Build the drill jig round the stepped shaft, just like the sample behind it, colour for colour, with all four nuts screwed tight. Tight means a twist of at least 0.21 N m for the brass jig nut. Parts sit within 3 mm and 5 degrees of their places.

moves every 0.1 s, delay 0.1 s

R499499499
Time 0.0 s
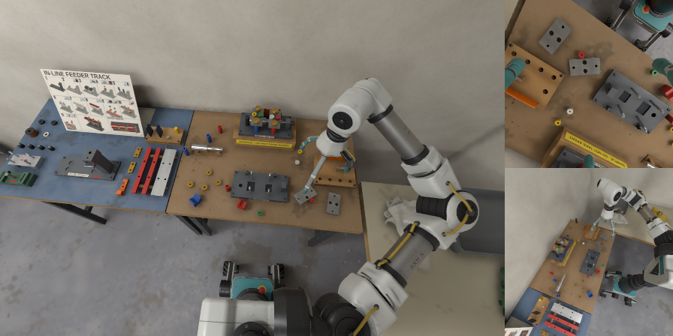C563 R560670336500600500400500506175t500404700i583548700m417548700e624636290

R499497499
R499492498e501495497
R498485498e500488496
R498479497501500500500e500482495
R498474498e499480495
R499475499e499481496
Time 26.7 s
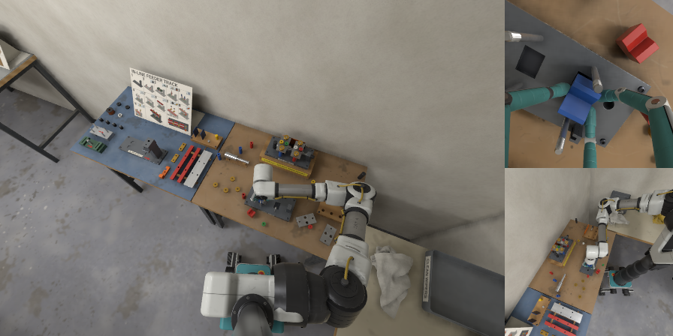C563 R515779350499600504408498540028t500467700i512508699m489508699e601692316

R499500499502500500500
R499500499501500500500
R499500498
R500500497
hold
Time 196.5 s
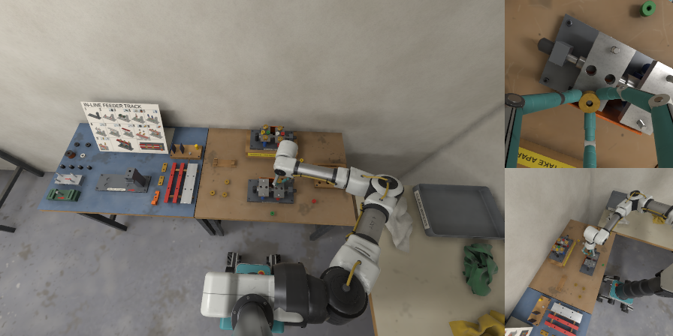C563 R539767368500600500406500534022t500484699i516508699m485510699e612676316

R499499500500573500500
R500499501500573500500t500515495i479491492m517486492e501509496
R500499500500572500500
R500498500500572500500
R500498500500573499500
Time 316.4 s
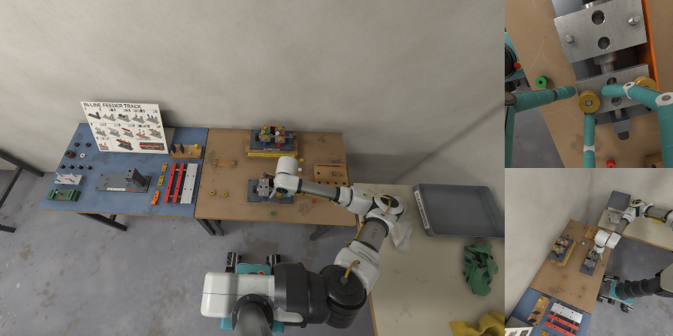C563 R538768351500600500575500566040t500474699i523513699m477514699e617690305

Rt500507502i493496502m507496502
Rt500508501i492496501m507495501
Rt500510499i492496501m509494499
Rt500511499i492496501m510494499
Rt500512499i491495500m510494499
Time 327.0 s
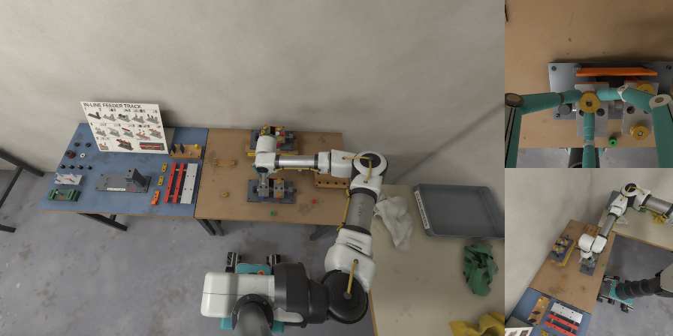C563 R519760369500600500586500448022t500484698i515509699m485509699e596659328

hold
hold
R498502499499500499500
R497504499498500498500
R497506499
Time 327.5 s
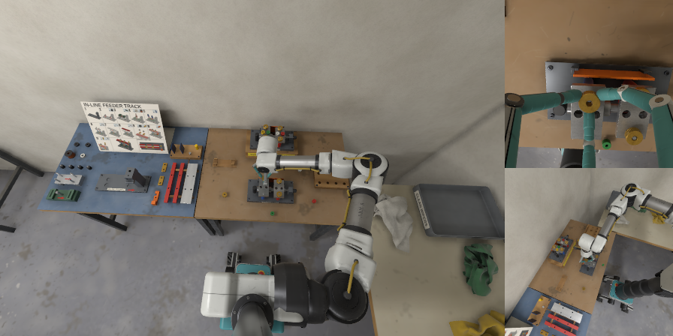C563 R519761370501600500586499450022t500484698i515509699m485509699e595659329

R498505499499500498500
R499505499
R500504499
R499505499
R499504499
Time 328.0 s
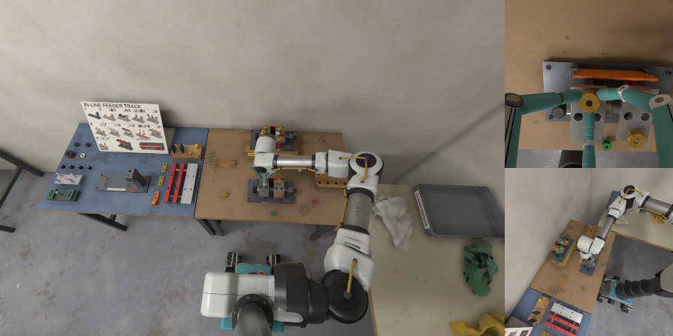C563 R519764369503600498586497450022t500484698i515509699m485509699e594661330

R499503499
hold
hold
R500500499501510500500
R500500499501521500500
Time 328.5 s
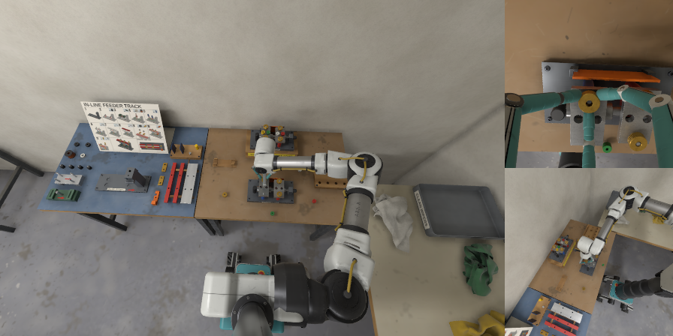C563 R519765370503600498586497449022t500483698i515509698m485509699e594661330

R500500499501536501500
R500500499501548501500e505506497
R500500499501560501500
R500500499501567500500
R500500498501570500500e505510496
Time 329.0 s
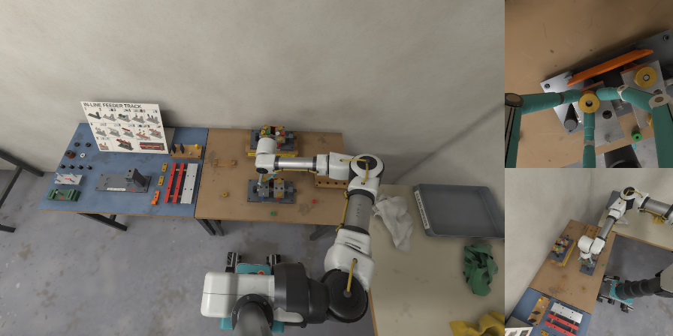C563 R519765370500600499539499408022t500483698i515508698m485509699e596664328

R500500498501571500500
R499500499501572500500
R499500499501572500500e504511496
R499500499500572500500
R499500499500572500500
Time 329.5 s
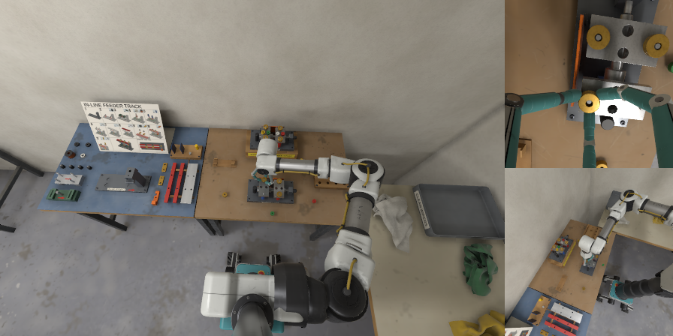C563 R519765370500600500439500421022t500483698i515508698m485509699e597669327

R499500499500572500500t500514496i478490492m520486492e501511497
R499500499500572500500
R499500499500572500500
R499500499500572500500
R499500499500572500500e500512497
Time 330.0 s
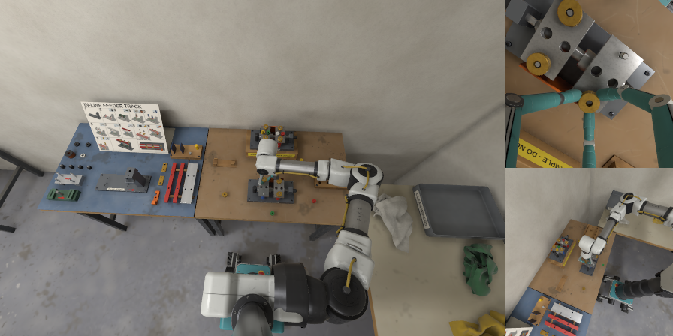C563 R519765370500600500401500516022t500483698i515509698m485509699e598674325

R499500499500572500500
R499500499500572500500
R500500499500572500500
R500500499500572500500e500515495
R500500499500572500500
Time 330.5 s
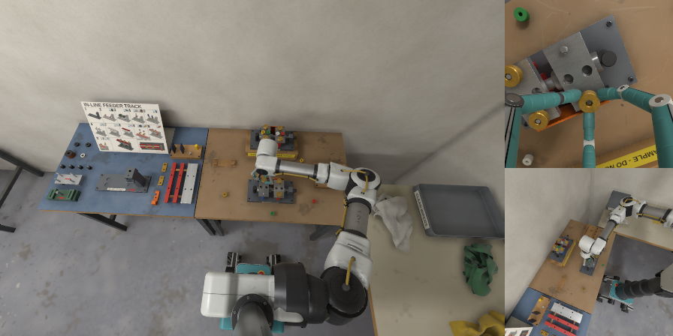C563 R519765369500600500466500594022t500483698i515509699m485509699e598680323

R499500499500572500500e500513495
R499500499500572500500
R500500499500571500500
R500500499500571500500e499516494
R500500499500572500500
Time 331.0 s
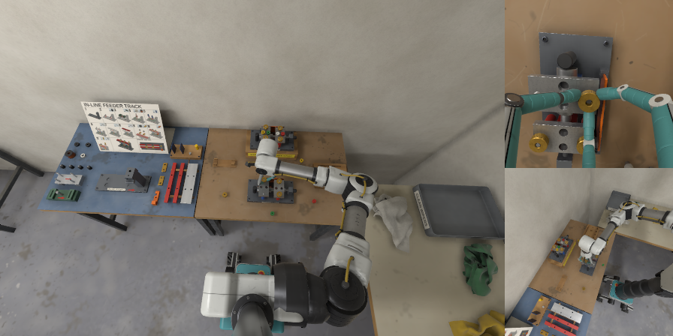C563 R520765369500600500566500575022t500483698i516508699m486508699e598687321

R500500499500568499500
R500500499500548499500
R499500499500525499500
hold
R500500499500502500500
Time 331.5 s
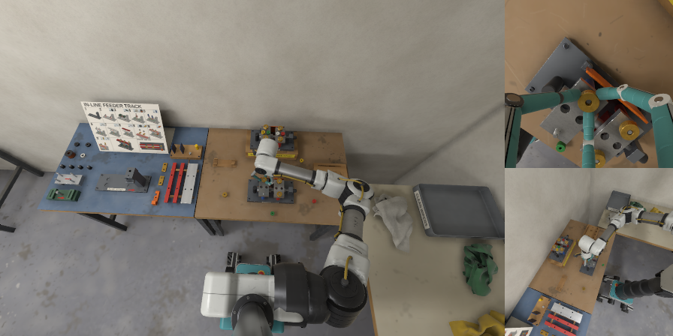C563 R520765369500600500599500511022t500482699i516508699m486508699e597691320

hold
Rt500512496i483493494m514490494
R500500499500497500500t500504499i494498498m505496498
R500500499500491500500t500499500i501500500m499500500
R500500499500477500500t500499500i501501500m499501500e502492503
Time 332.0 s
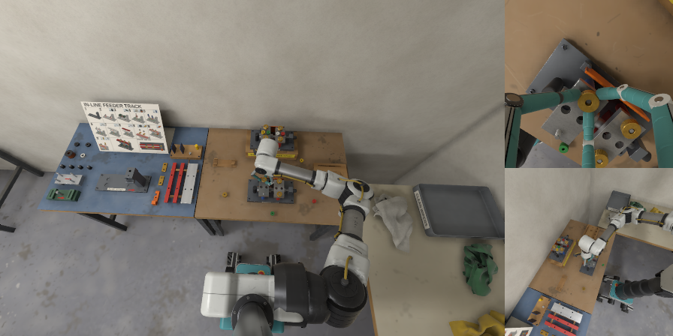C563 R520765369500600500599500511023t500481699i516508699m485508699e597691319

R499500499500461500500t500499500i501501500m499501500
R499499499501445500500t500499500i502501500m498502500
R499499499501435500500t500498500i502501500e503483506
R499499499500430500500
R498498500500428500500t500499500i501501500m498501500
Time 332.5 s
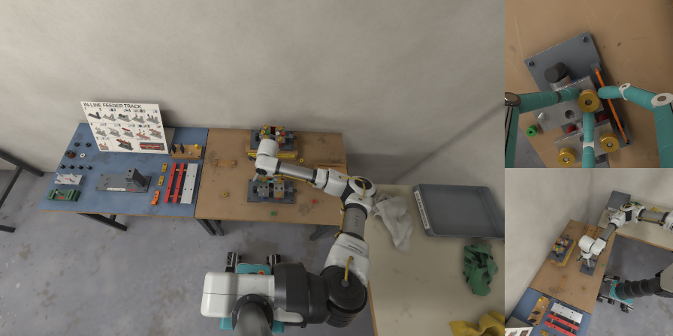C563 R520766369500600500570500572030t500478699i519510699m482510699e598685322

R498498499500427500500t500499500i501501500m498501500
R498498499500427500500e502484505
R499498499500427500500i501501501m499501501
R499499499500427500500
R499499499500427500500e501485504
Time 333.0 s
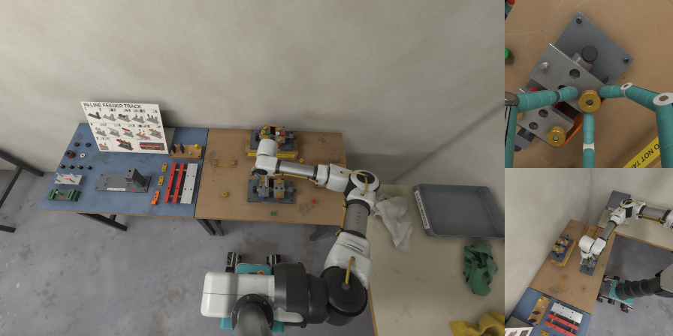C563 R520765369500600500470500595034t500477699i521511699m480512699e598679324

R499499499500427500500
R499498499500427500500
R499499499500427500500e500486504
R499498499500427500500
R499499499500427500500
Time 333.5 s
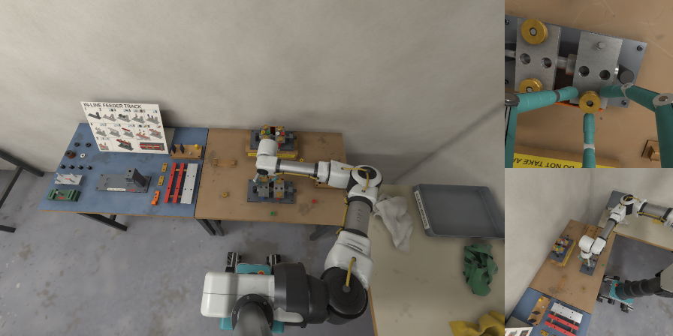C563 R520765369500600500402500517034t500477699i521512700m480512700e598673325

R499499499500427500500
R499499499500427500500e499487503
R499498499501427500500
R499498499501427500500
R499499499500427500500
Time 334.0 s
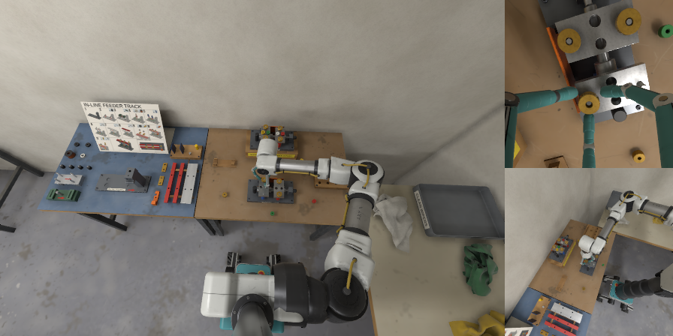C563 R520765369500600500439500421034t500477699i521512700m480512700e597668327

R499499499500427499500e498489503
R499499499500427499500
R499499499500427500500
R499499499500427500500e499489502
R500499499500431500500
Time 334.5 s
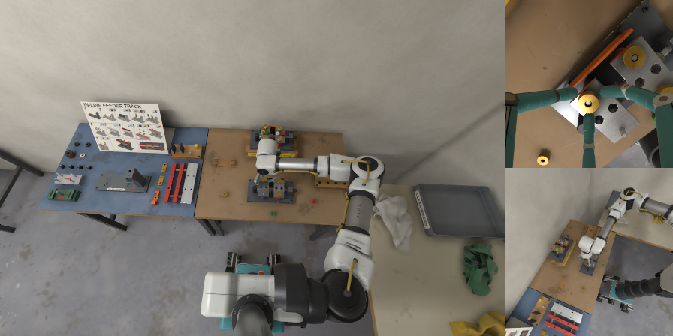C563 R520765369500600500542500409034t500477699i521512700m480512700e596663328

R499498499500451500500
R499499499500474500500
hold
hold
hold
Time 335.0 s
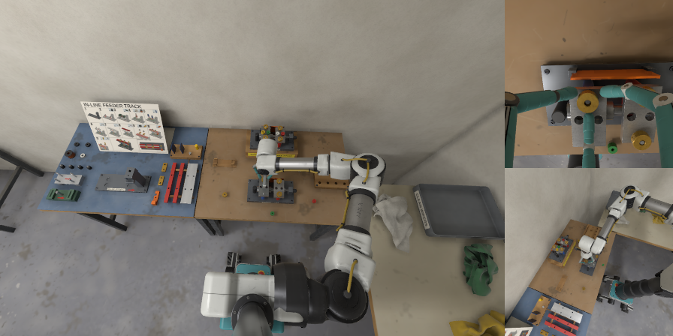C563 R520765369500600500583500444034t500477699i521512700m480512700e596661329

Rt500502501i497499500m503498500
R499499499500501500500t500504501i495497500m505497500
Rt500504500i495497500m505497500
R499499499500501500500i497498499m503498499
R499499499500501500500t500508497i491495496m510494496
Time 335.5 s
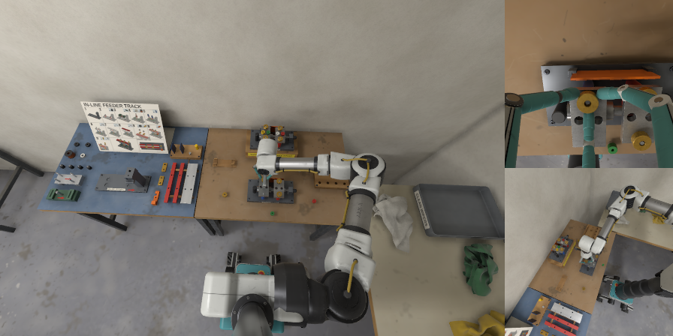C563 R520765369500600500582500443026t500480700i516509700m483510700e596661329

R499498499500502500500t500510497i489494496m512493496
R499498499500505500500t500511496i488493495m513492495
R499498499500510500500t500512496i486493495m515491494
R499498499500524500500
R499498499500539500500i486493495
